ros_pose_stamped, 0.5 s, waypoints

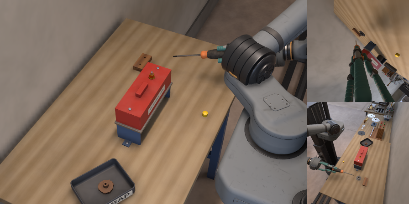R 303 -364 131, 94 15 -30, -30 -2 -95, 31. Base. Camera 70 694 1059, 28 -61 -74, -91 -42 0
pose: {position: {x: 0.3034, y: -0.3637, z: 0.1307}, orientation: {x: -0.607, y: 0.531, z: -0.378, w: 0.455}}
gripper: {position: 0.0307}
base: {forward: 0.0000, left: 0.0000, turn_left: 0.000}

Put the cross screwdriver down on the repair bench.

pose: {position: {x: 0.2904, y: -0.3740, z: 0.0516}, orientation: {x: -0.601, y: 0.519, z: -0.399, w: 0.459}}
gripper: {position: 0.0409}
base: {forward: 0.0000, left: 0.0001, turn_left: 0.000}
